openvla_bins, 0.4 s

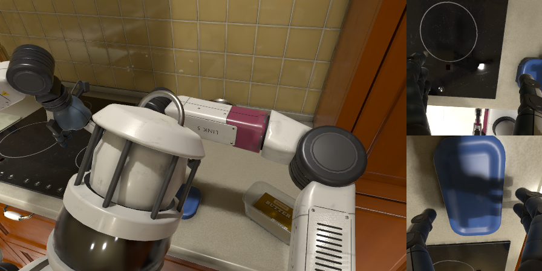R -101 131 631, -4 79 62, -30 58 -76, 113, tips 0 -66 146, 23 65 147, 0 65 147, -23 100 132. L -297 14 644, 10 59 80, 96 17 -24, 126, tips 0 76 145, 23 -74 147, 0 -74 147, -23 -74 147. Camera 1436, -2 -80 -60

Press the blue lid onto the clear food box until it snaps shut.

129 145 141 128 128 128 153 128 141 129 128 119 129 128 118 129 128 122 133 128 128 128 128 128 128 255 128 128 128 128 128 128 128 128 128 128 128 128
